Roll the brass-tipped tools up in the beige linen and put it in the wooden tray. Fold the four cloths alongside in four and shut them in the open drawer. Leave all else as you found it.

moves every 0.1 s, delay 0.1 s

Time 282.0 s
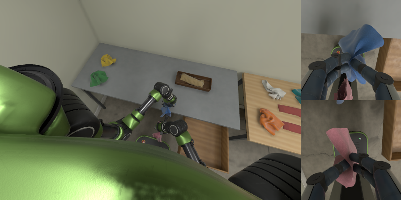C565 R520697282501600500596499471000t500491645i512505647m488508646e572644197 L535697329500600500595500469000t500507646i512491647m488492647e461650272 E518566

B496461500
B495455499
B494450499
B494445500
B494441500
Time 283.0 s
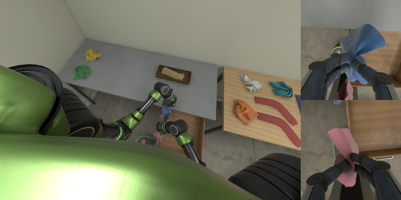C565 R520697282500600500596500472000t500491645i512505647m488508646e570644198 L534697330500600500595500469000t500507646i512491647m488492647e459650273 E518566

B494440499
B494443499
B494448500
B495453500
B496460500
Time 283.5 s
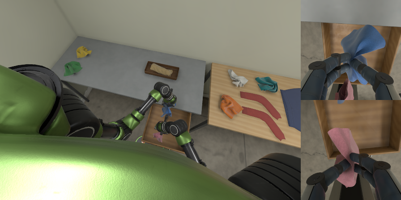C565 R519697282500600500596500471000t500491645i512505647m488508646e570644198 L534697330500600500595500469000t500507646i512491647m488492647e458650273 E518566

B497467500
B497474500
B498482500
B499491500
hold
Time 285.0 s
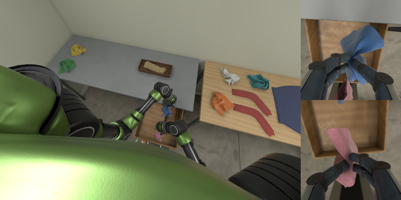C565 R520698282500600500596500471000t500491645i512505647m488508646e570644198 L534697330500600500595500469000t500507646i512491647m488492647e459650273 E518566

hold
hold
hold
hold
hold
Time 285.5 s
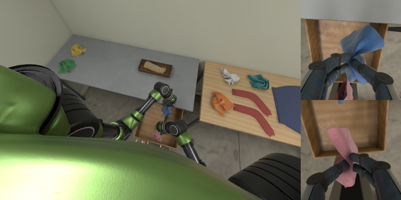C565 R520698282500600500596500472000t500491645i512505647m488508646e570644198 L534697330500600500595500469000t500507646i512491647m488492647e459650273 E518566

hold
hold
hold
hold
hold
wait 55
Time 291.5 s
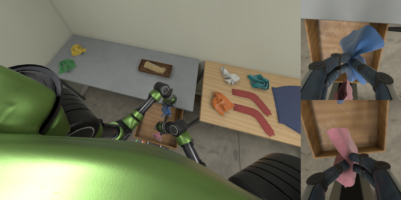C565 R520698282500600500596500471000t500491645i512505647m488508646e570644198 L534697330500600500595500469000t500507646i512491647m488492647e459650273 E518566

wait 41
R501500499 L497500499
R503500498 L495500500
R508500497500500499500 L490500501
R512500496500500498500 L485500502500500501500
R517501495499500497500 L478501502
R522501494499500496500 L472501503501499502500
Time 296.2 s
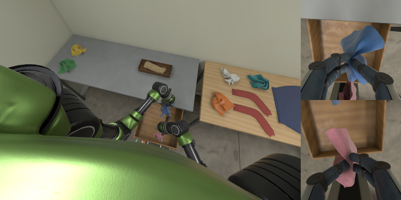C565 R523698282501600500596499471000t500491645i512505647m488508646e570643196 L531698331500600500595500469000t500507646i512491647m488492647e458650272 E518566

R526502493499500496500 L467502504501499502500
R529502493499500495500 L464501505501499503500
R530502492499500495500 L463502505
R531502492498499495500 L463501505501499503500
R532502492498499495500 L462502505
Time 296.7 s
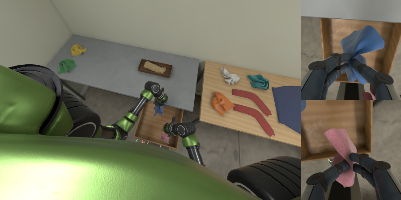C565 R534699279507600498596493472000t500491645i512505647m488508646e566642191 L517698333497600501595503470000t500507646i512491647m488492647e454651268 E518566

R532502493498500495500 L462502506501499503500
R531502492499500495500 L462502506501500503500
R531502492499500495500 L462502505501500503500
R531502492499500495500 L463502505501500503500
R532502493499500495500 L463502505501499503500
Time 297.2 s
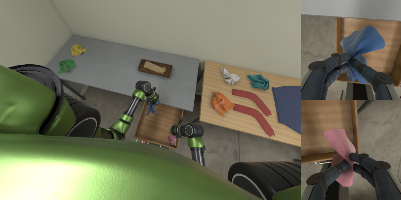C565 R548700276513599496595486472000t500491645i512505647m488508646e557640187 L501699336493600502595507471000t500507646i512491647m488492647e451651263 E518566

R532502493498500494500 L462502506
R532502493498499494500 L462502506501499503500
R531502492498499495500 L462502506
R531502493499500495500 L463502505501499503500
R530502493499500495500 L465502505500499503500
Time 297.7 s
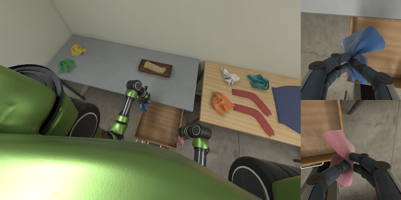C565 R562701273520598494594479473000t500491645i512505647m488508646e547640188 L486700338490599503595510472000t500507646i512491647m488492647e450651259 E518566

R528501493499500495500 L468502505
R523501494499500496500 L472501504501500503500
R519501495499500497500 L477501503
R514501496499500498500 L484500502
R509500497 L489500502
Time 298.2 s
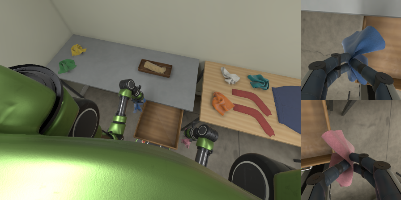C565 R573701271525596493593474474000t500491645i512505647m488508646e538640191 L473701341487599504595514473000t500507646i512491647m488492647e451650258 E518566

R505500498
R502500499500500499500
hold
hold
hold
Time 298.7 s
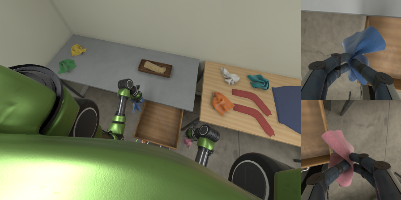C565 R574701270526596493592473474000t500491645i512505647m488508646e538640192 L471701341487599504595514473000t500507646i512491647m488492647e451650258 E518566

L500500499
R500503499e501504500 L500503499e500503500
R500510499e501511501 L500510499e500510500
R500519499e501519501 L500519499e500519500
R500527500e501525501 L500527499e500524500
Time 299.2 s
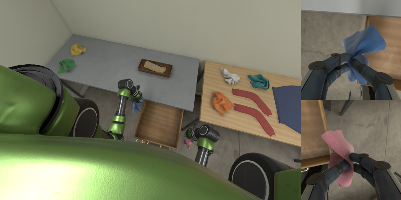C565 R574702270526596493592473474000t500491645i512505647m488508646e538640192 L472702341487599504595514473000t500507646i512491647m488492647e451650258 E518566

R500532500e501527501 L500532499e500527500
R500531500e501527500 L500531500e500527500
R500529499e500527500 L500528500e500527500
R500526499e500527500 L500526500e500527500
R499525499e500527500 L500525499e500527500
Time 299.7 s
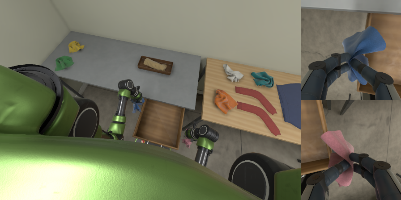C565 R574703270526596493592473474000t500491645i512505647m488508646e538639192 L472703341487599504595514473000t500507646i512491647m488492647e451649258 E518566

R499521499e501527500 L500521499e500527500
R500514499e501521500 L500514499e500521500
hold
hold
hold
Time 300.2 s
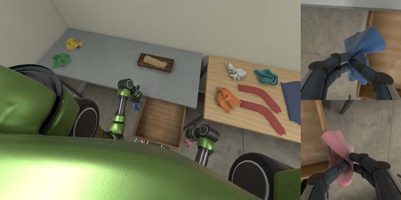C565 R574701270526596493592473474000t500491645i512505647m488508646e538640192 L472701341487599504595514473000t500507646i512491647m488492647e451650258 E518566

hold
hold
hold
hold
hold
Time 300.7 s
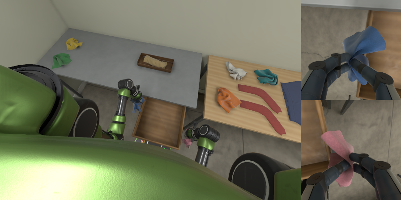C565 R574701270527596493592473474000t500491645i512505647m488508646e538640192 L472701341487599504595514473000t500507646i512491647m488492647e451650258 E518566

hold
hold
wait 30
L501501499
L503503498500500501500
L507506497500499502500
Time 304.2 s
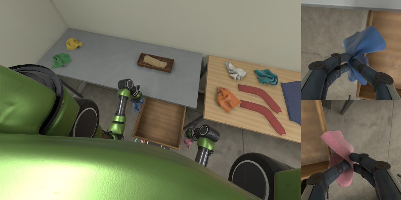C565 R574701270526596493592473474000t500491645i512505647m488508646e538640192 L472702341486599504595514473000t500507646i512491647m488492647e451650258 E518566

L510509496501499503500
L514512496501500503500
L516515495501500504500
L518516495501500504500
L519516494501500504500
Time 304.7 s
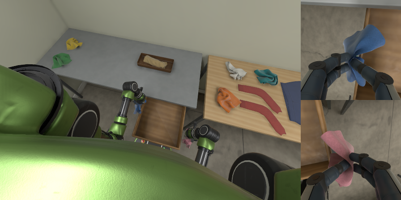C565 R574701270526596493592473474000t500491645i512505647m488508646e538640192 L477706340482598505595519473000t500507646i512491647m488492647e450650258 E518566

L519515494501500504500
L519515494502500504500
L519515494502500504500
L520515494502500505500
L520514494502500506500
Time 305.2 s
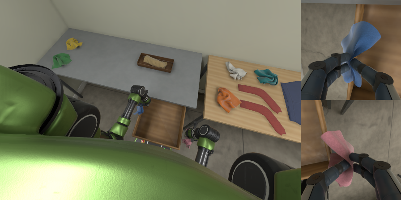C565 R574701270526596493592473474000t500491645i512505647m488508646e538640192 L485714337475596507593526474000t500507646i512491647m488492647e449650259 E518566

L521514494502500506500
L521514493502500506500
L521514493502500506500
L520513494502500506500
L520513494502500506500
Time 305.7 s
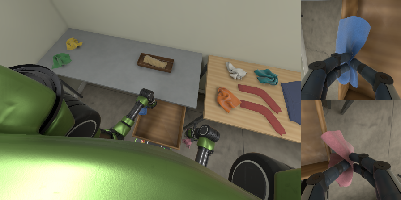C565 R574701270526596493592473474000t500491645i512505647m488508646e538640192 L494720335465593509590536475000t500507646i512491647m488492647e450651262 E518566

L520514494502500506500
L520515494502500506500
L520515494502500505500
L519515494502500505500
L518515494501500505500
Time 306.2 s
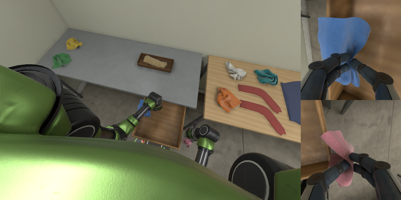C565 R574701270526596493592473474000t500491645i512505647m488508646e538640192 L501725333458590512587544476000t500507646i512491647m488492647e453651266 E518566

L518516494501500505500
L518517494501500505500
L518517495502500505500
L517517495502500505500
L517517494502500505500
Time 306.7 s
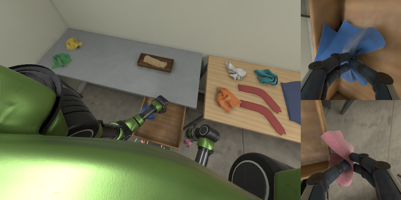C565 R574701270526596493592473474000t500491645i512505647m488508646e538640192 L509733330450585514582552477000t500507646i512491647m488492647e461650273 E518566

L517517494502500505500
L517517494501500505500
L517517495501500505500
L517517495501500504500
L517517495502500504500
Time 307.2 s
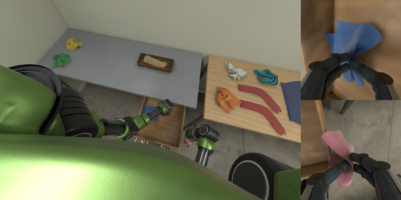C565 R574701270526596493592473474000t500491645i512505647m488508646e538640192 L516740329444581515578558478000t500507646i512491647m488492647e469648277 E518566

L517517495502500504500
L516516495501500504500
L514514495501500503500
L510510496501500502500
L507506497501500502500
